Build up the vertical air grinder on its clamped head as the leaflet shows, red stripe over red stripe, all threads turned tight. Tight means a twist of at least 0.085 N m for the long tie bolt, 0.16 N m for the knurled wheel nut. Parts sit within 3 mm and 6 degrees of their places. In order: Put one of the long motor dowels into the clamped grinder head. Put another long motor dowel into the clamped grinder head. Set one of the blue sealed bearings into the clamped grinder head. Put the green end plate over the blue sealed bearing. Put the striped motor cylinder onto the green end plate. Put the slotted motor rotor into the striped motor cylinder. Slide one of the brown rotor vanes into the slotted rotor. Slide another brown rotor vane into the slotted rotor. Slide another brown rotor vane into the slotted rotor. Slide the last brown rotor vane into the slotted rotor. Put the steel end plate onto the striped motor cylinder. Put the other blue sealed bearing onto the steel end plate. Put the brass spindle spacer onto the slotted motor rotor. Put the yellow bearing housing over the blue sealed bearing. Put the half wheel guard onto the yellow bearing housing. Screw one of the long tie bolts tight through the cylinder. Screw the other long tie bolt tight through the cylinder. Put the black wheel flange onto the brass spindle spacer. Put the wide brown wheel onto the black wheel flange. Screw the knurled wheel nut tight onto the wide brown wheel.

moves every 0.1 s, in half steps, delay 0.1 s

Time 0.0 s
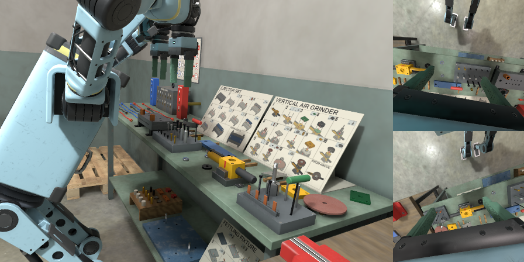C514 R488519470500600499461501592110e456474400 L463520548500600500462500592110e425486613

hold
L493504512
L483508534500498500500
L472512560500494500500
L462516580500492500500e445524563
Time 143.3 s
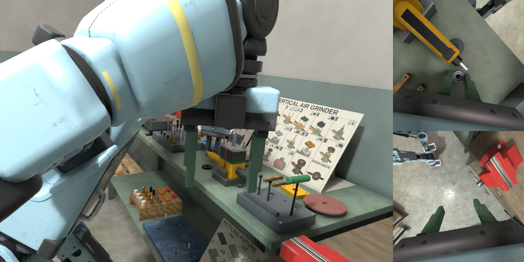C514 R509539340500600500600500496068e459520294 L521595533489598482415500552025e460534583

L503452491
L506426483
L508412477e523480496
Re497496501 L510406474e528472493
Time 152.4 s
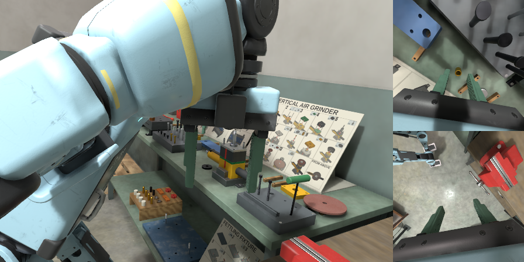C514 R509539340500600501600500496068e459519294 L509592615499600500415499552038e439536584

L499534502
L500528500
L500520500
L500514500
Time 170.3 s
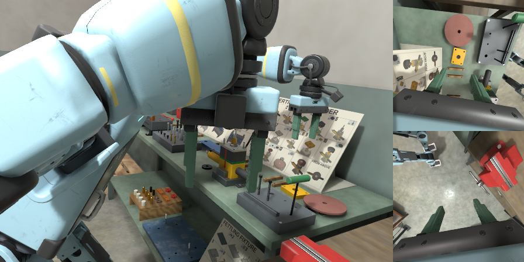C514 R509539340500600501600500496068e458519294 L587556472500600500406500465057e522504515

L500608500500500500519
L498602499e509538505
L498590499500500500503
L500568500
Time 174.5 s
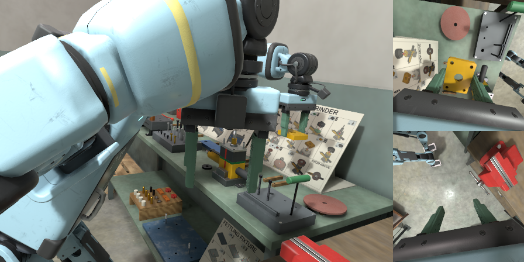C514 R509539340500600501600500496068e458519294 L577551476501600500407501462058e518499524

L403488537501492503500
L401496538501492503500e451498580
L401500538499492502500e455518582
L403500539499492502500e457526578
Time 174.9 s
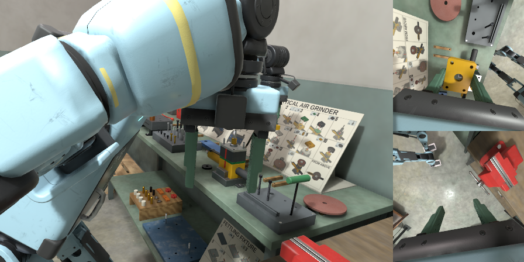C514 R509540340499600501600501496068e458519294 L556548484501600500409501457058e508495541

L408502537500494500500e458526568
L421506531502494501500e464530557
L448518519
L478526509
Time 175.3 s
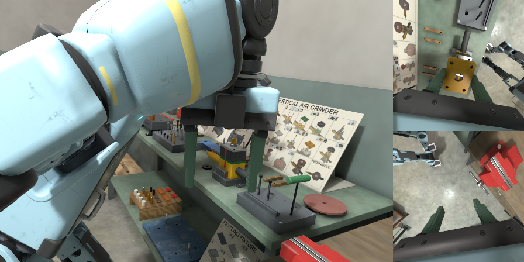C514 R509540340500600501600501496068e458519294 L538549491501600501412501453058e499501556

L493518502
hold
hold
L500500500
L500502500
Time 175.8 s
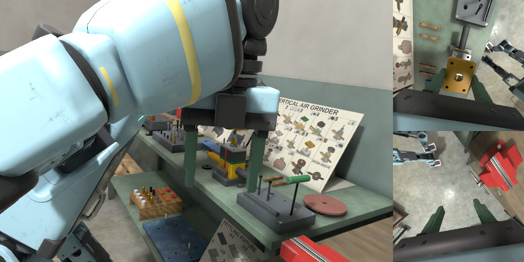C514 R509539340500600501600500496068e458519294 L536552492500600501412501453058e498503558

L501512498497502501500
L499524496497504501500
L499534497
L498538499
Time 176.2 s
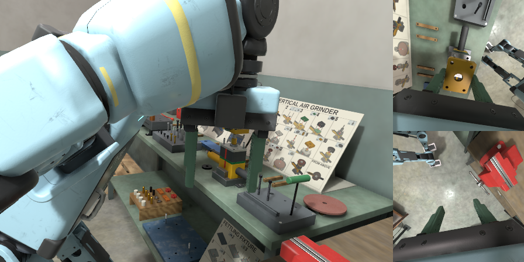C514 R509539340500600501600500496068e458519294 L536556491500600500411499455058e498504559

L498532499
L500522500
L500512500
hold
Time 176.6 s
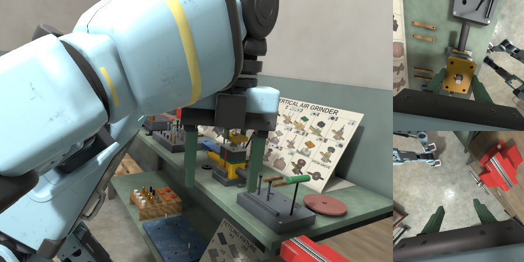C514 R509539340500600501600500496068e458519294 L536562491499600500411499455058e499507559

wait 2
L500500500
L500504500
L500508500
L500510500
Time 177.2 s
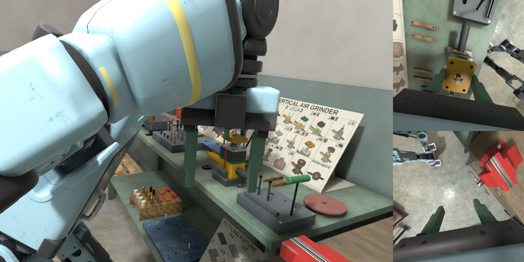C514 R509539340500600501600500496068e458519294 L536563491500600500411500455058e499508559

L500508500
L500508500
L500510500
L500510500
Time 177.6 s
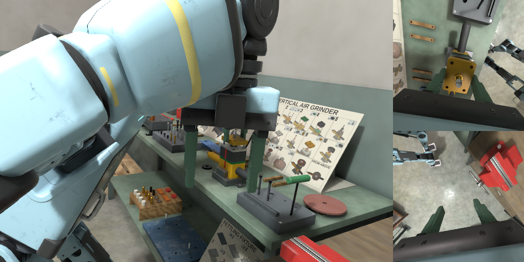C514 R509539340500600501600500496068e458519294 L536565491500600500411500455058e499509559

L500508500
L500508500
L500508500
L500508500
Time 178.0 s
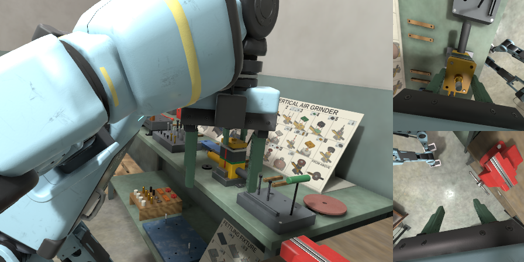C514 R509539340500600501600500496068e458519294 L536567491500600500411500455058e500510560

L500506500
hold
hold
L500502500500502500510
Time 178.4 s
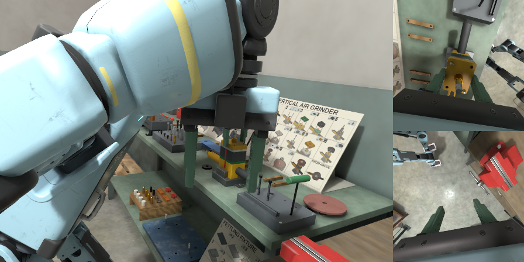C514 R509539340500600501600500496068e458519294 L536569491500600500411500455058e500510560

hold
hold
hold
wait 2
L500474500e494484500
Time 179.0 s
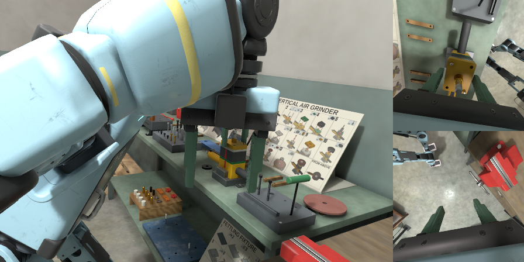C514 R509539340500600501600500496068e458519294 L536569491500600500411500455068e500511560

L498450506500498500503e487474502
L493444531
L487456564500496500504
L482476591
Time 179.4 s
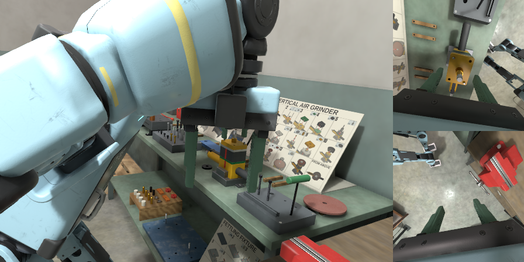C514 R509539339500600501600500496068e458519294 L536561494500600500411500455071e497507561

L479492605500496500504
L479500609500494500500
L479500609500494500504
L478500607500494500500
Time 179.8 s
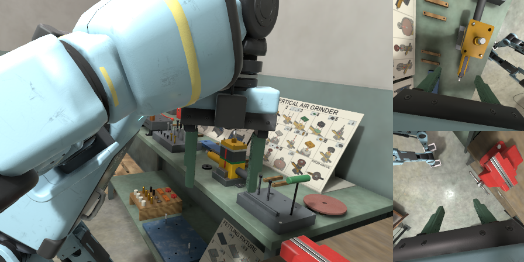C514 R509539340500600501600500496068e458519294 L532557516500600499413500451079e481515574

L478500607502494501504
L479500609
L478500611502496501504
L479502609502494501500
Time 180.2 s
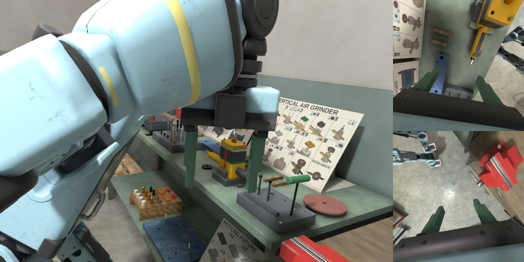C514 R509539340500600501600500496068e458519294 L527557539500600499414500448087e465525581

L479500609502494501504
L479500609502494501500
L479500609502494501504
L479500609502494501500
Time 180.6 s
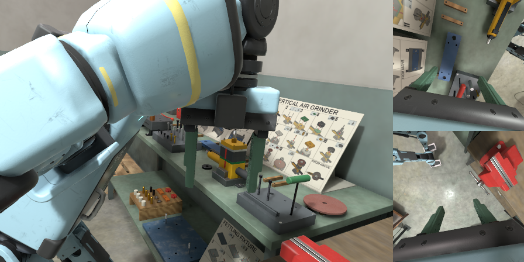C514 R509539340500600501600500496068e458519294 L522557563500600499417499445095e453532583

L479500609500494500504
L478500611
L478498611502496501504
L479498609504494501500
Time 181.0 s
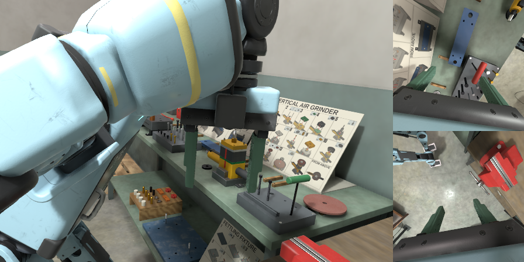C514 R509539340500600501600500496068e458519294 L517558587500600498419499442103e447535584

L482502608503494499503
L484516596503496499500
L486528578502496501500
L494536547
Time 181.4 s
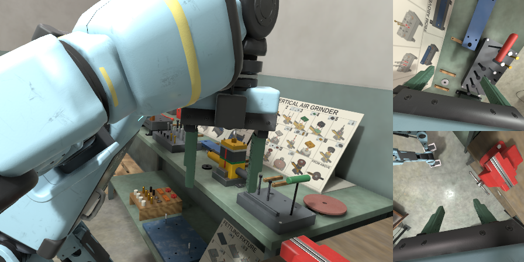C514 R509539340500600501600500496068e458519294 L512559610500600499421499439110e447535584

L500536517
L501522503
L503506499
hold
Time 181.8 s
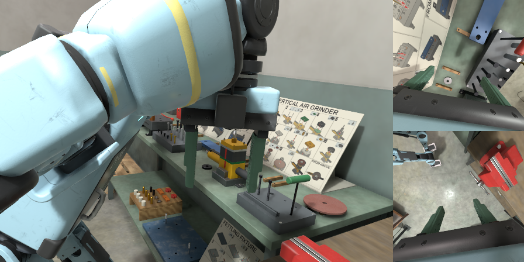C514 R509539340500600501600500496068e458519294 L511566616499600499422499438110e446535584

hold
hold
B500502500
L500500500 B499506500
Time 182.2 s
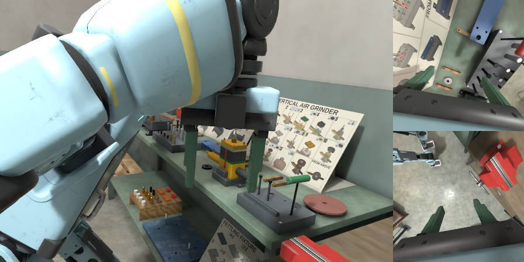C514 R509539340500600501600500496068e458519294 L512566616499600499422499438110e446535584

B498510500
B497514500
B496518500
B496521500
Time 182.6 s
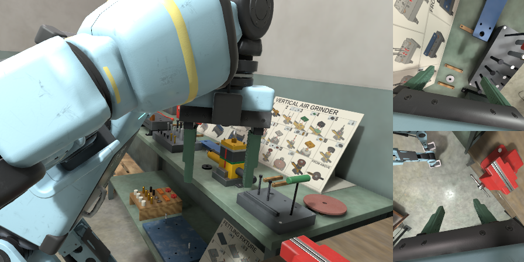C514 R509540344500600501600500496068e458519298 L511566621499600500422499438110e445535588

B495524500
B494528500
B494531500
B494533500
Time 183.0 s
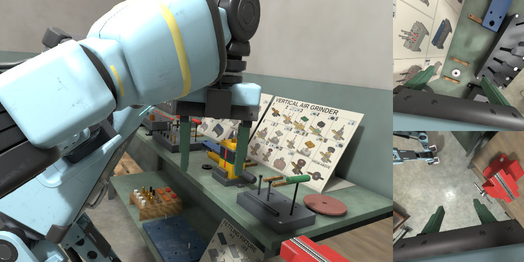C514 R507540355500600501600500496068e456519308 L509566632499600500422499438110e443535598

B493534500
B492536500
B492537500
B493538500
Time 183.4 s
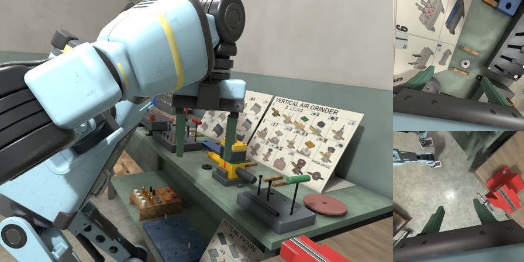C514 R504540371500600501600500496068e453519323 L506566647499600499422499438110e441535613

B493538500
B492538499
B492538499
B492537500
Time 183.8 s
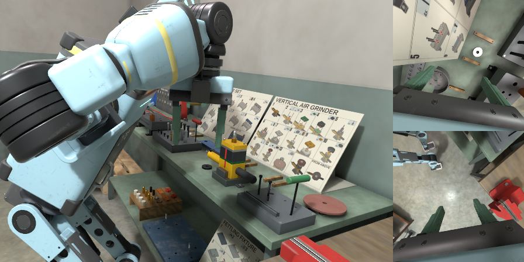C514 R501540388499600501600501496068e451519340 L504566664499600499422499438110e438535630

B493535500
B494533500
B494531500
B494528500
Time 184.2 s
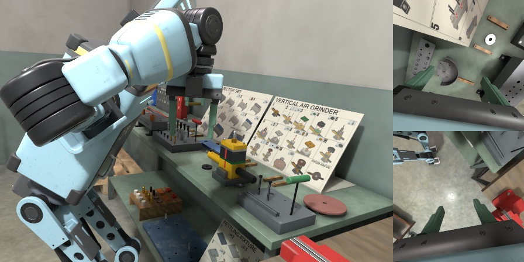C514 R499539403500600500600500496068e448519355 L501566679499600499422499438110e436535645

B495525500
B496522500
B496519500
B497515500
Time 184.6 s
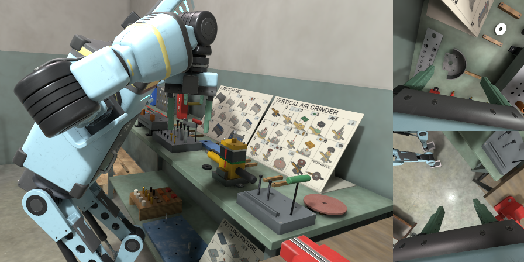C514 R497539414500600500600500496068e446519367 L500566690499600499422499438110e434535657

B498511500
B498507500
hold
hold
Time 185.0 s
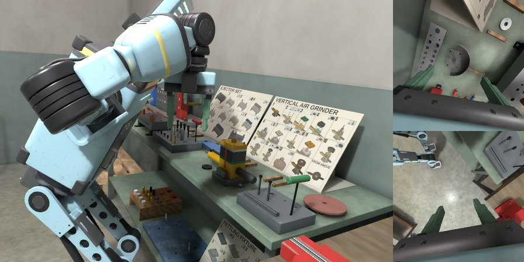C514 R496539418500600500600500496068e445519372 L499566694499600499422499438110e433535662

hold
hold
hold
hold
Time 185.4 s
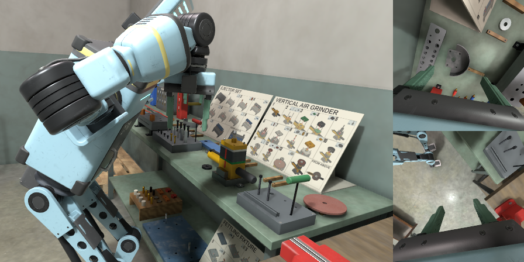C514 R496539418500600501600500496068e445519372 L499566694499600499422499438110e433535662

hold
hold
L500526500
L497554501
L495574502
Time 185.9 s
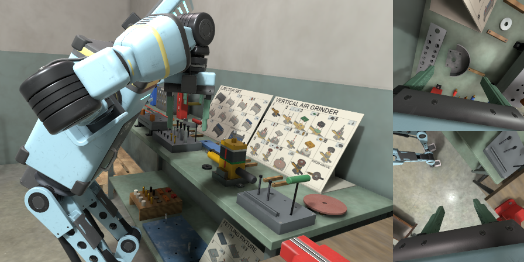C514 R496539418500600501600500496068e445519372 L499568694499600499422499438110e432535662

L496578501501500498500
L497564501
L497542501
L500520500
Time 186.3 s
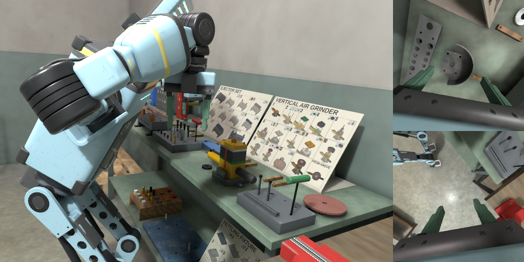C514 R496539418500600501600500496068e445519372 L498583694500600500422500438110e428537662

L500506500
hold
hold
L501518503500504500500
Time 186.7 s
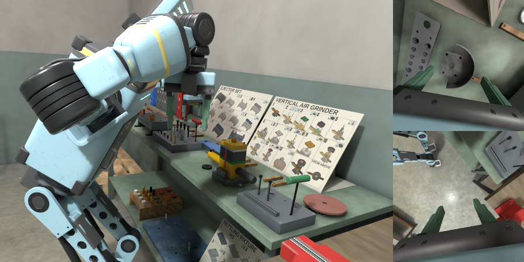C514 R496539418500600501600500496068e445519372 L498586694500600500422500438110e428537662

L501534504500506500500
L501540504
L501538503500502500500e503506499
L500534500e501510498
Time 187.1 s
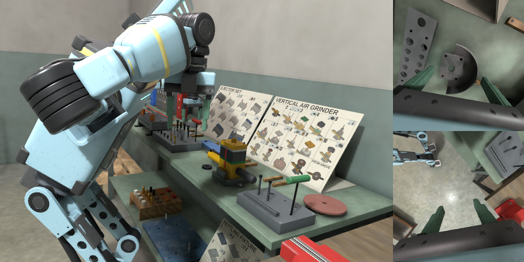C514 R496539418500600501600500496068e445519372 L498593695500600500420500440110e428537662

L500530500
L500528500
L500524500
L500514500
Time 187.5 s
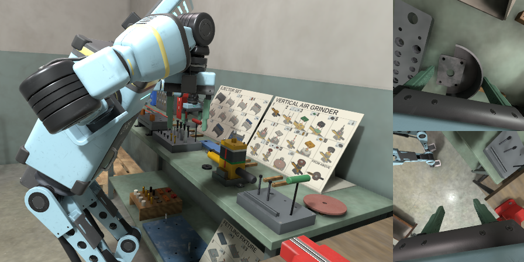C514 R496539418500600501600500496068e445519372 L498599695500600500420500440110e428538662

hold
hold
hold
L500500500500500500460
L500500500500500500460
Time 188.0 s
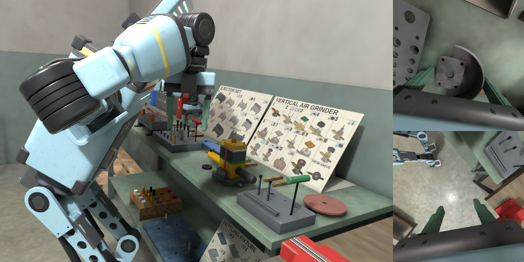C514 R496539418500600501600500496068e445519372 L498600695500600500420500440110e428538662

L500500500500500500460
L498500499500500500490
L500500500500500500490
L500500500500500500490
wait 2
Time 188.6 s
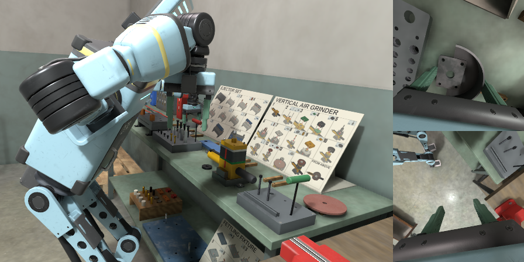C514 R496539418500600501600500496068e445519372 L498600695500600500420500440096e428538662

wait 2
L500476500
L500452500
L502436501
L502428501
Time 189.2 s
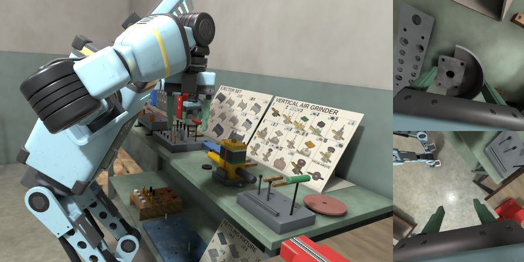C514 R496539418500600500600500496068e445519372 L498594695500600500420500440096e428538662

L502426501
L500430500
L501432498
L501430496
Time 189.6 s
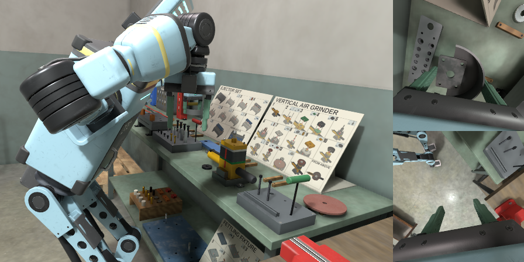C514 R496539418500600500600500496068e445519372 L498579695500600500420500440096e429537662

L503428492500504500500
L504428484500508500500e517496500
L508428471500514500500e517496500
L511432457500520500500
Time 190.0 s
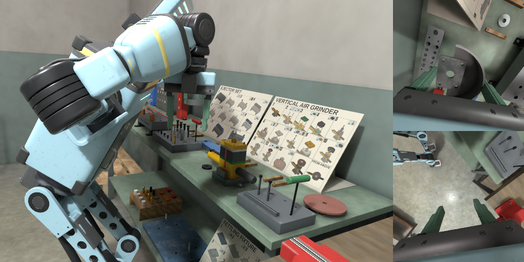C514 R496540418499600500600501496068e445519372 L499564693500600500417500444096e432535662

L515448448500526500500
Re499500502 L515466442499528502500e503482499
L516476438500530500500e501480498
L522482416500540500500e503486497
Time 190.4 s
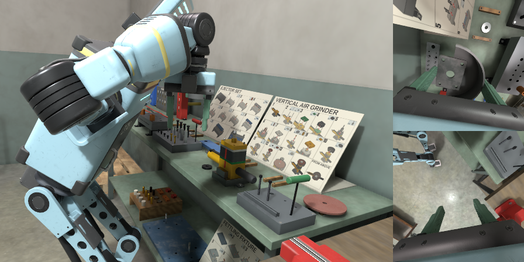C514 R496539418500600500600501496068e445519372 L502554682500600500408500460096e434533662

L526490401500548500500
L528496395499552502500
L528496393497554501500
L528498393498552499500
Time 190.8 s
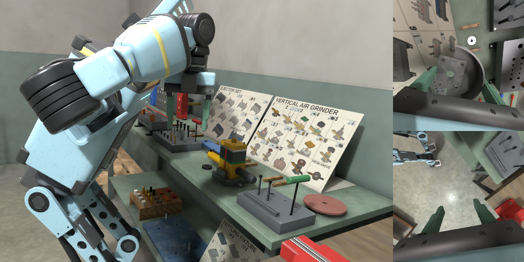C514 R496539418499600500600501496068e445519372 L507553661500600500400500496096e436531662

L528498393500552500500
L529498391500552500500
L528498393498554499500
L528496393498554499500
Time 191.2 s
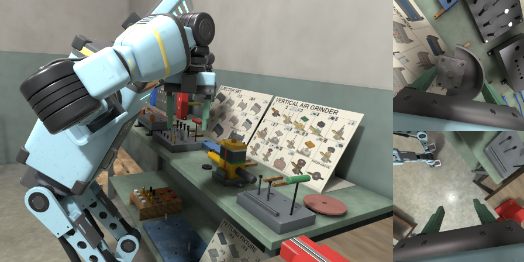C514 R496539418500600500600500496068e445519372 L513553637500600500406500534096e445530661

L528496393500552500500
L528498393500552500500
L528498395498552499500
L528496395498552499500
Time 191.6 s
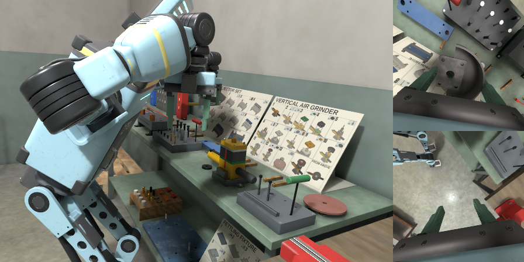C514 R496539418500600500600500496068e445519372 L519553614500600500427500569096e460530657

L528498393500552500500e580484461
L528498393500552500500e573466457
L528496395500552500500e570462453
Re500502500 L528496395498552499500e567460446
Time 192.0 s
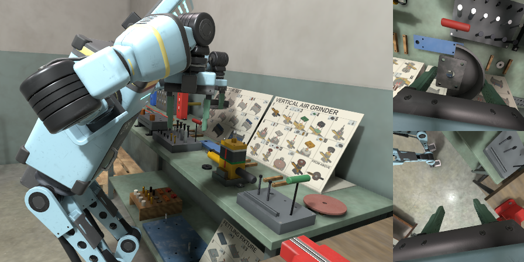C514 R496539418500600500600500496068e445519372 L525553591500600500460500591096e477527649

L528498395498552499500e570472436
L528494395499552497500e570482430
L528496393500552500500e569484423
L528498393500552500500e559472419
